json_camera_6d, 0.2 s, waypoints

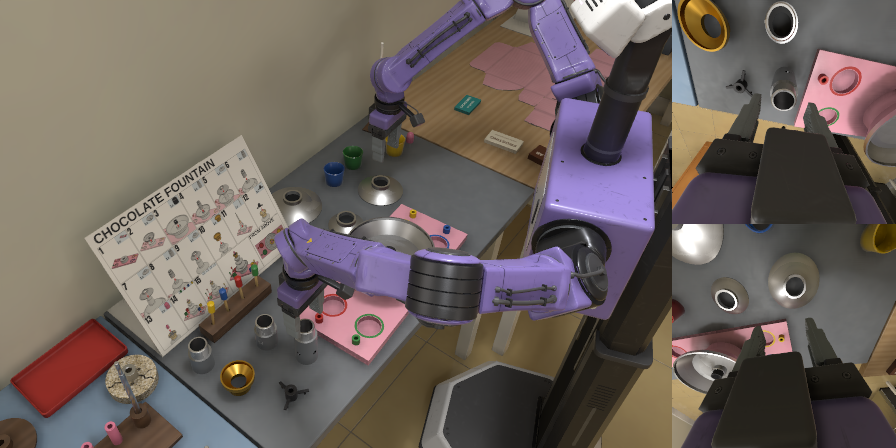R 123 -184 1524, 0 71 71, 58 -58 58, 58. L -61 185 1212, 0 71 70, 58 -57 58, 62. Base. Camera 1116, 0 -71 -71
{"right": {"position": [0.123, -0.184, 1.524], "rotation": [-0.815, -0.410, 0.409, 0.580, -0.577, 0.576], "gripper": 0.058}, "left": {"position": [-0.061, 0.185, 1.212], "rotation": [-0.815, -0.407, 0.412, 0.579, -0.574, 0.579], "gripper": 0.062}, "base": [0.000, 0.000, 0.000]}

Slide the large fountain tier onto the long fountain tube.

{"right": {"position": [0.123, -0.184, 1.524], "rotation": [-0.815, -0.414, 0.406, 0.580, -0.576, 0.576], "gripper": 0.058}, "left": {"position": [-0.062, 0.211, 1.238], "rotation": [-0.818, -0.406, 0.408, 0.576, -0.574, 0.582], "gripper": 0.062}, "base": [0.001, 0.000, 0.000]}
